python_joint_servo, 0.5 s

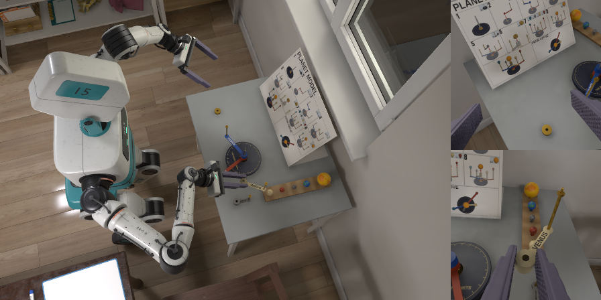R joints 96 46 -112 126 26 -73 -81, 553 -171 164, 81 0 -59, 0 -100 1, 27. L joints 154 -15 145 133 -76 -56 55, 481 281 266, 69 -27 -68, -33 -94 4, 128. Torso joints 286. Base. Camera 387 -583 1646, 7 35 -93, 99 -14 3
right.servo_j([1.673, 0.799, -1.963, 2.205, 0.446, -1.272, -1.421])
right.gripper.move(0.027)
left.servo_j([2.693, -0.269, 2.527, 2.318, -1.323, -0.978, 0.966])
left.gripper.move(0.128)
torso.move(0.286)
base.move(0.000, 0.000, 0.000)

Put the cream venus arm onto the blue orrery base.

right.servo_j([1.692, 0.384, -1.831, 1.961, 0.645, -1.487, -1.335])
right.gripper.move(0.000)
left.servo_j([2.694, -0.268, 2.526, 2.318, -1.325, -0.979, 0.967])
